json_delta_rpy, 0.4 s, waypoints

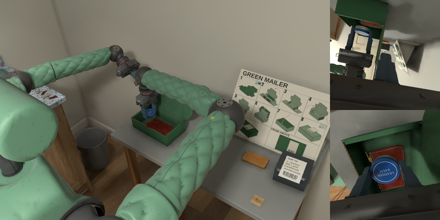R 759 272 84, 0 0 -100, 100 -5 0, 55. L 861 408 162, -10 -88 -47, 99 -11 0, 0. Base. Camera -44 -540 1007, 58 52 -63, 62 -78 -7

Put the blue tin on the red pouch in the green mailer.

{"right": {"position": {"x": 3.3, "y": -1.1, "z": -47.7}, "grip": 0.34}, "left": {"position": {"x": 0.4, "y": -0.5, "z": -0.1}}}
